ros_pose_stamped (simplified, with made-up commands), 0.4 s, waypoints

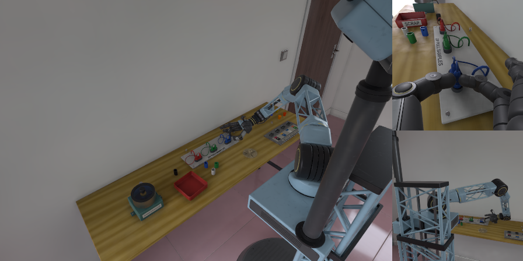R 724 -232 51, 22 90 -38, 97 -25 -3, 4, tips 0 -15 158, 30 95 176, 0 12 161, -30 121 161. Base. Camera -171 717 1051, 65 -48 -59, -62 -79 -5
pose: {position: {x: 0.7236, y: -0.2323, z: 0.0512}, orientation: {x: -0.664, y: -0.502, z: -0.431, w: 0.349}}
gripper: {position: 0.0039}
thumb: {thumb_x: 0.0000, thumb_y: -0.0153, thumb_z: 0.1585}
index: {index_x: 0.0303, index_y: 0.0946, index_z: 0.1762}
middle: {middle_x: 0.0000, middle_y: 0.0119, middle_z: 0.1607}
ring: {ring_x: -0.0303, ring_y: 0.1206, ring_z: 0.1606}
base: {forward: 0.0000, left: 0.0000, turn_left: 0.000}

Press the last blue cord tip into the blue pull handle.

pose: {position: {x: 0.7248, y: -0.2322, z: 0.0497}, orientation: {x: -0.664, y: -0.502, z: -0.430, w: 0.349}}
gripper: {position: 0.0000}
thumb: {thumb_x: 0.0000, thumb_y: -0.0013, thumb_z: 0.1490}
index: {index_x: 0.0303, index_y: 0.0946, index_z: 0.1763}
middle: {middle_x: 0.0000, middle_y: -0.0083, middle_z: 0.1472}
ring: {ring_x: -0.0303, ring_y: 0.1250, ring_z: 0.1564}
base: {forward: 0.0000, left: 0.0000, turn_left: 0.001}
